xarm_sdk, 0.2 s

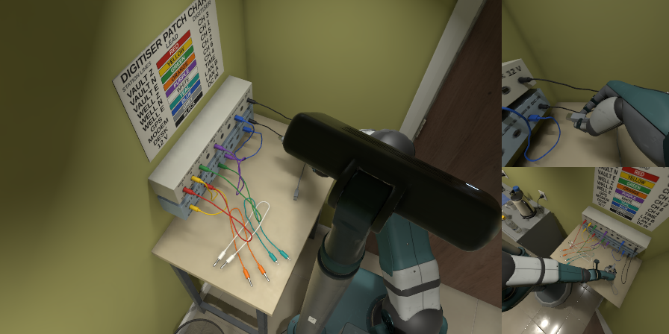R 481 483 1023, 0 80 -60, 100 -4 -6, 2, tips 16 35 125, 16 58 126, 7 46 62. Base. Camera -247 170 2004, 48 31 -82, 49 -87 -4
arm.set_servo_cartesian([481.0, 483.4, 1023.1, -174.6, -53.3, 83.1])
arm.set_gripper_position(17)
arm.move_thumb(15.7, 34.8, 124.6)
arm.move_index(15.7, 58.0, 125.6)
arm.move_middle(6.9, 45.5, 61.8)
base.move(0.0, 0.0, 0.0)

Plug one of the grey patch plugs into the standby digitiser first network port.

arm.set_servo_cartesian([480.6, 483.4, 1023.3, -174.7, -53.3, 83.2])
arm.set_gripper_position(0)
arm.move_thumb(18.0, 50.9, 119.2)
arm.move_index(18.1, 42.6, 119.7)
arm.move_middle(6.8, 45.5, 61.7)
base.move(-19.4, 0.0, 0.1)
